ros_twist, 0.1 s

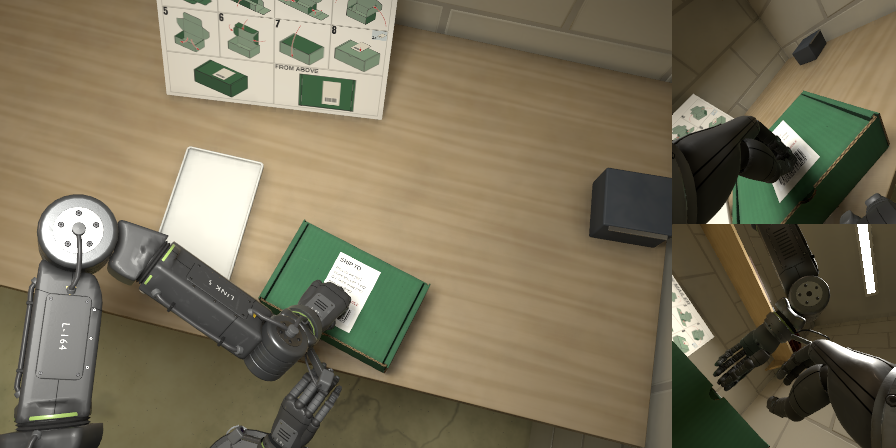R 326 -25 950, 91 -34 -26, 29 5 96, 24, tips 13 21 104, 17 57 106, 4 57 105, -11 58 102, -23 60 92. L 428 -9 924, 8 -3 -100, -94 33 -9, 0, tips 12 -39 103, 19 -42 106, 4 -42 105, -11 -42 102, -23 -44 92. Base. Camera 218 -82 2043, 30 10 -95, 33 -94 0

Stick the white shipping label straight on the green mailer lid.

right_twist: {linear: {x: 0.000, y: 0.000, z: 0.000}, angular: {x: 0.00, y: 0.00, z: 0.00}}
right_gripper: {position: 0.024}
right_thumb: {thumb_x: 0.000, thumb_y: 0.000, thumb_z: 0.000}
right_index: {index_x: 0.000, index_y: 0.000, index_z: 0.000}
right_middle: {middle_x: 0.000, middle_y: 0.000, middle_z: 0.000}
right_ring: {ring_x: 0.000, ring_y: 0.000, ring_z: 0.000}
right_little: {little_x: 0.000, little_y: 0.000, little_z: 0.000}
left_twist: {linear: {x: 0.000, y: 0.000, z: 0.000}, angular: {x: 0.00, y: 0.00, z: 0.00}}
left_gripper: {position: 0.000}
left_thumb: {thumb_x: 0.000, thumb_y: 0.000, thumb_z: 0.000}
left_index: {index_x: 0.000, index_y: 0.000, index_z: 0.000}
left_middle: {middle_x: 0.000, middle_y: 0.000, middle_z: 0.000}
left_ring: {ring_x: 0.000, ring_y: 0.000, ring_z: 0.000}
left_little: {little_x: 0.000, little_y: 0.000, little_z: 0.000}
cmd_vel: {linear: {x: 0.000, y: 0.000}, angular: {z: 0.00}}
